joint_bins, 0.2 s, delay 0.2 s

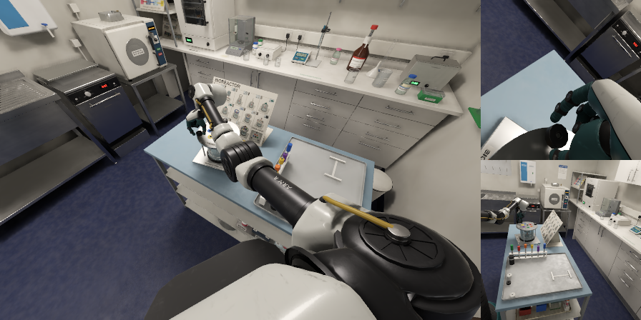R joints 61 -5 45 23 -80 -44, 683 -104 186, 0 0 -100, 66 75 0, 17, tips 7 24 125, 24 67 126, 7 45 70, -10 42 62, -22 41 56. Torso joints 449. Base. Head -25 50. Camera 63 -35 688, 58 -27 -77, -42 -91 0

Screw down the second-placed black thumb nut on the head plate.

128 128 128 128 128 128 0 134 133 128 125 122 127 128 128 128 128 128 128 128 128 128 128 128 128 128 128 128
